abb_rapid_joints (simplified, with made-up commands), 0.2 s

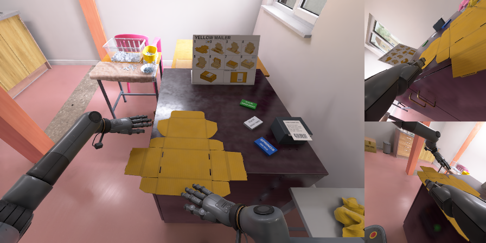R joints 21 80 -90 144 -17 -34 79, 267 -70 881, -10 21 -97, 78 63 6, 27, tips 58 103 74, 33 143 97, 6 150 105, -22 144 97. L joints 23 41 -19 81 86 -53 -63, 637 240 861, 25 -19 -95, -45 85 -29, 28, tips 58 -103 74, 33 -143 96, 6 -153 102, -22 -144 98. Torso joints 720. Base. Head 0 46. Camera 131 1 1476, 70 0 -72, 0 -100 0
T_ROB_R: MoveAbsJ [21.3,79.7,-89.8,143.8,-17.0,-33.7,79.2], v10, fine, tool0;
T_ROB_R: g_MoveTo 26.9;
T_ROB_R: Set_thumb [58.2,103.1,73.9];
T_ROB_R: Set_index [33.3,142.6,96.7];
T_ROB_R: Set_middle [5.6,150.5,104.8];
T_ROB_R: Set_ring [-21.9,144.2,96.9];
T_ROB_L: MoveAbsJ [22.7,40.6,-19.0,80.6,86.0,-53.2,-62.7], v10, fine, tool0;
T_ROB_L: g_MoveTo 28.3;
T_ROB_L: Set_thumb [58.5,-103.0,73.5];
T_ROB_L: Set_index [33.4,-143.0,96.3];
T_ROB_L: Set_middle [5.6,-152.6,101.8];
T_ROB_L: Set_ring [-21.8,-144.0,97.5];
Set_torso [720.2];
Set_base [0.0,0.0,0.0];
Set_head [0.0,45.9];

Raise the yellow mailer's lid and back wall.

T_ROB_R: MoveAbsJ [18.4,77.0,-89.6,141.9,-20.1,-34.7,80.7], v100, fine, tool0;
T_ROB_R: Set_thumb [57.3,103.3,74.2];
T_ROB_R: Set_index [32.8,142.6,96.7];
T_ROB_R: Set_middle [5.6,153.2,101.1];
T_ROB_R: Set_ring [-22.2,144.0,97.1];
T_ROB_L: MoveAbsJ [28.8,36.7,-18.8,68.5,88.7,-53.8,-70.9], v300, fine, tool0;
T_ROB_L: g_MoveTo 28.2;
T_ROB_L: Set_index [33.2,-142.2,96.9];
T_ROB_L: Set_middle [5.6,-152.8,101.7];
